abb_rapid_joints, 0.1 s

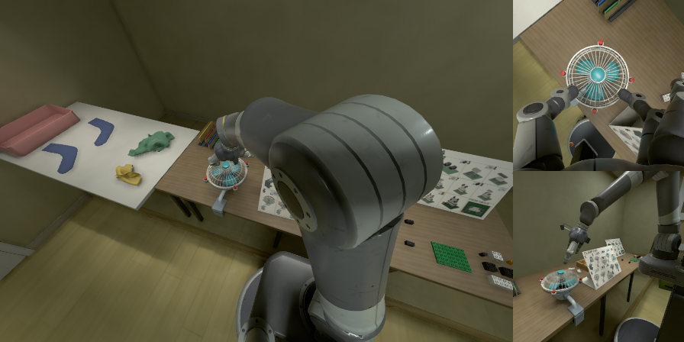R joints -73 18 -26 111 8 31 73, 449 466 279, 30 33 -89, 74 -68 -1, 71, tips 0 -48 176, 30 121 160, 0 46 177, -30 121 160. Torso joints 808. Base. Camera 10 180 850, 58 20 -79, 32 -95 0
MoveAbsJ [-73.2,18.0,-26.1,111.0,7.6,31.1,72.6], vmax, fine, tool0;
g_MoveTo 70.8;
Set_thumb [0.0,-47.9,175.7];
Set_index [30.3,120.6,160.0];
Set_middle [0.0,46.2,176.5];
Set_ring [-30.3,121.2,160.1];
Set_torso [808.2];
Set_base [0.0,0.0,0.0];

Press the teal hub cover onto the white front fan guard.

MoveAbsJ [-74.1,16.9,-26.9,111.3,5.9,32.4,73.2], vmax, fine, tool0;
g_MoveTo 69.0;
Set_thumb [0.0,-46.5,174.2];
Set_index [30.3,124.0,157.2];
Set_middle [0.0,46.1,176.8];
Set_ring [-30.3,123.4,157.7];
